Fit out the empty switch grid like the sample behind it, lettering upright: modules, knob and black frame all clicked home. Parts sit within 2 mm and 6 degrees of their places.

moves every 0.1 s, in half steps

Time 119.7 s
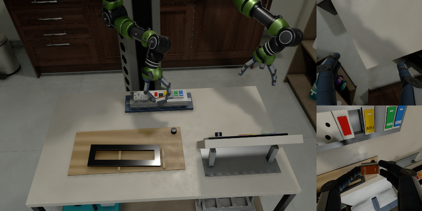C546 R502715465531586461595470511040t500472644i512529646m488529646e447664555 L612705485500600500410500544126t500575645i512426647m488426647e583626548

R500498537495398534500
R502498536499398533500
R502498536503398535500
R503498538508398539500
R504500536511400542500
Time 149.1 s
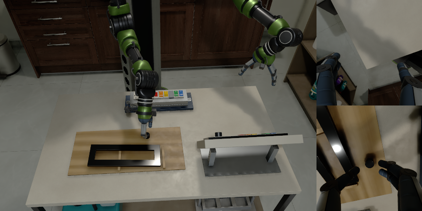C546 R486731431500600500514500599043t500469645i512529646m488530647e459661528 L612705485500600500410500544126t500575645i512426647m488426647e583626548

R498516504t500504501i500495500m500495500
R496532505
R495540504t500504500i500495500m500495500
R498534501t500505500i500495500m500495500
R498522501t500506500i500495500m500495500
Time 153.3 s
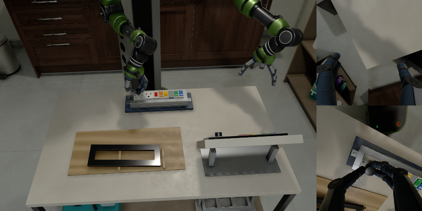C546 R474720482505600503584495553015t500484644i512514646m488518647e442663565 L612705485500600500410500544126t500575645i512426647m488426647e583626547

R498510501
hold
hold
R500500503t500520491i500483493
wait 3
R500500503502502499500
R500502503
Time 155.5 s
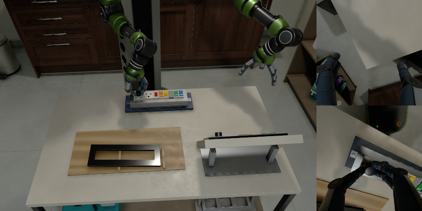C546 R474723482505600503584495553015t500484644i512514646m488518647e443663565 L612705485500600500410500544126t500575645i512426647m488426647e583626547

R498506501
hold
hold
hold
Rt500515495i500487495m500483494
Rt500505498i500496498m500494498
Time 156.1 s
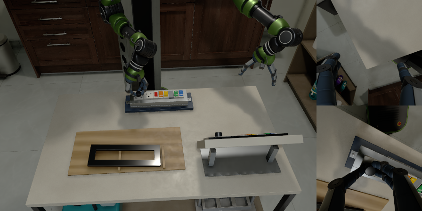C546 R474724482504600503584495553015t500483645i512514646m488518647e443663565 L612705485500600500410500544126t500575645i512426647m488426647e583626547

Rt500499500i500501500m500501500
R498496501t500498500i500502500m500502500
R498484501t500498500i500503500m500503500
R500470503t500497500i500504500m500504500
R506458505502500499500t500488500i500515500m500511500
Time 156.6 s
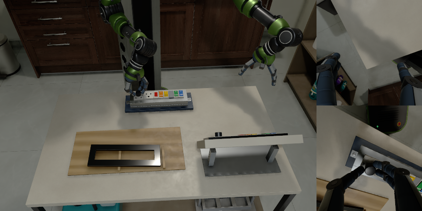C546 R474722482504600503584495554022t500480645i512517646m488521647e442663565 L612705485500600500410500544126t500575645i512426647m488426647e583626547

R514456509504500495500t500488500m500511499
R530468518504500492500i500511500
R543486525506500491500t500496500m500504500
R542502524t500498500m500501500
R527510517504500495500
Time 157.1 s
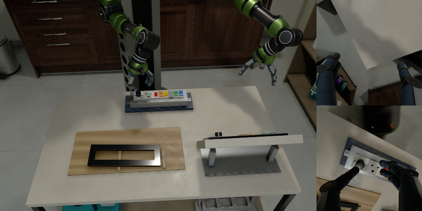C546 R481717486509599506584489553047t500468645i512531646m488532646e442663564 L612705485500600500410500544126t500575645i512426647m488426647e583626547

R511516509
R502518503
R497522502
R495526504
R495528504
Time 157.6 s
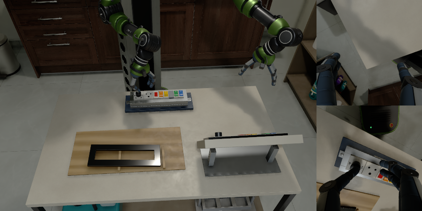C546 R482720487510599506584488553046t500469644i512532646m488532646e442663564 L612705485500600500410500544126t500575645i512426647m488426647e583626547

R496530505
R496530505t500496502
Rt500495503
Rt500494504
Rt500492504
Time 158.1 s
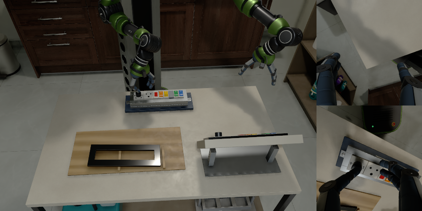C546 R481720486508600504584491553043t500471643i512532646m488532646e442663563 L612705485500600500410500544126t500575645i512426647m488426647e583625547

Rt500491504
R499524508t500486504i500504500m500504500
R502506506t500475503i500513500m500512500
R502486503t500463500i500520500m500520500
R499476496502498493500t500451496i500525500m500525500
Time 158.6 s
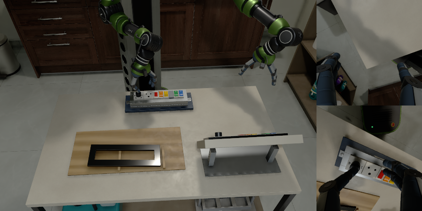C546 R483719487508600505584490553068t500458647i512543647m488543647e442663563 L612705485500600500410500544126t500575645i512426647m488426647e584625547

R493468483499498491500t500452490i500526500m500526500
R486470461487496489500t500486498
R483478436477492489500t500505503
R480492411467486492500t500512505
R478500395458478496500t500508503
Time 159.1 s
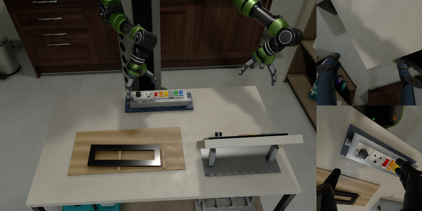C546 R480715476515599496581490558125t500426644i512568647m488568647e443663564 L612705485500600500410500544126t500575645i512426647m488426647e583626548

R476508386454472504500m500501500
R475510384454464511500
R474512383460458517500
R475512384471452521500
R475512384478448524500
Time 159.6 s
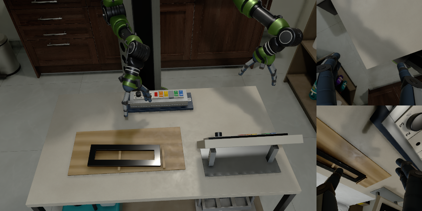C546 R476717451514595471562514577122t500429646i512568647m488569647e447664561 L612705485500600500410500544126t500575645i512426647m488426647e583626548

R476512382484446526500
R476512382496446528500
R476510379507448527500
R475512377520452527500
R476516379529456526500
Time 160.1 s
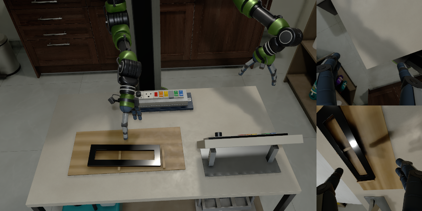C546 R471720424506597475523523594122t500430646i512568647m488569647e453664539 L612705485500600500410500544126t500575645i512426647m488426647e583626548

R479522389532464524500
R482528404533470521500
R485530432526478516500
R489530458520484510500
R494528482512492506500
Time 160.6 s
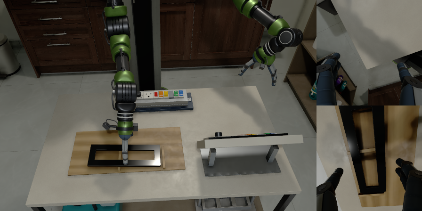C546 R467727405495600497500503600122t500430646i512568647m488569647e457654509 L612705484500600500410500544126t500575645i512426647m488426647e583626548

R498522494
R501516502
R501510502500500500500
R500508503
R500504503
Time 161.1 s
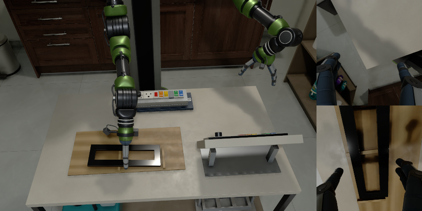C546 R467731404493600500499500600122t500430646i512568647m488569647e458652505 L612705484500600500410500544126t500575645i512426647m488426647e583626548

R500502503
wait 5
R500496503
hold
hold
hold
R502512506t500505500i500495500m500495500
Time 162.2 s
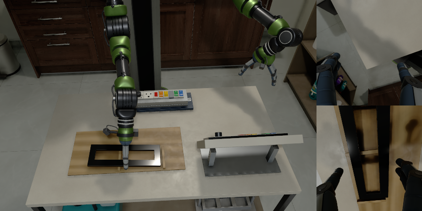C546 R467731404493600500499500600122t500430646i512568647m488569647e458652505 L612705484500600500410500544126t500575645i512426647m488426647e583626548

R501528509503498500500
R501536509t500504500i500495500m500496500
R501530504t500504500i500496500m500496500
R501520502t500504500i500496500m500496500
Rt500504500i500496500m500496500
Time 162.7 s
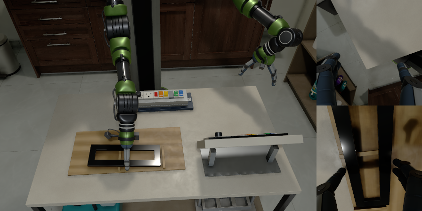C546 R467737405493600501498499600107t500437646i512561647m488562647e458651503 L612705484500600500410500544126t500575645i512426647m488426647e583626548

Rt500504500i500496500m500496500
Rt500504500i500496500m500496500
R500498503t500504500i500495500m500496500
Rt500499500i500501500m500496500
R500498503t500511501i500492501m500493501
Rt500524501i500482501m500484501
Rt500535498i500474500m500476500
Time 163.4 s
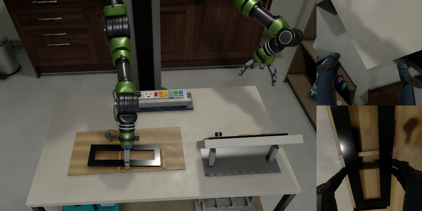C546 R468738405493600501498499600097t500443646i512557647m488557647e458650502 L612705484500600500410500544126t500575645i512426647m488426647e583626548

Rt500532498m500475500
Rt500533498i500472500m500473500
R500494503
R500476503
R501454504497502500500
R505422514483504497500
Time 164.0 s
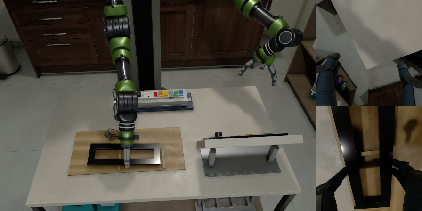C546 R468735405493600501498499600096t500443646i512557647m488557647e458651504 L612705484500600500410500544126t500575645i512426647m488426647e583626548

R511398529471506494500
R525392561467508492500
R539404591473508490500
R552434616486506491500
R559462628496504491500
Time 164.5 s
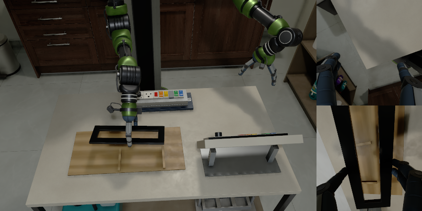C546 R473716418499598482504518598096t500443646i512557647m488557647e455662530 L612705485500600500410500544126t500575645i512426647m488426647e583626548

R563482634504504492500
R565492636508504494500
R566496638511502495500
R566496638512500496500
R566498638512498496500
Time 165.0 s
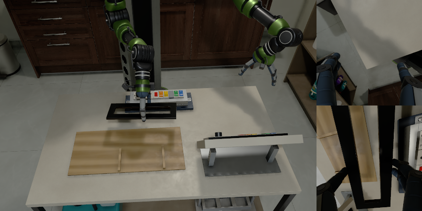C546 R487713447503599487507513599096t500444646i512557647m488557647e451664551 L612705484500600500410500544126t500575645i512426647m488426647e583626548

R565498636512496499500
R565502636512490499500
R563508634513486501500
R556522618514486505500
R544536594513486508500
